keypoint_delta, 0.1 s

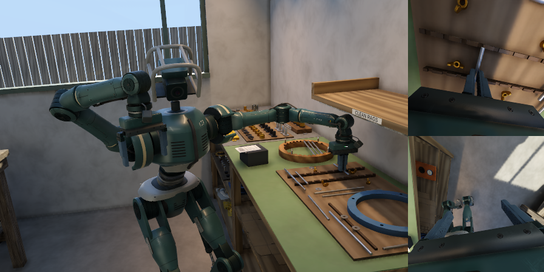R -187 309 879, 0 100 0, -81 0 -59, 110. L 572 584 1347, 1 100 0, -99 1 -13, 7. Base. Camera 623, -2 28 96, 100 7 0

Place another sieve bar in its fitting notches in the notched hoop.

R500500500 L504483521513500500499500498 B500500500
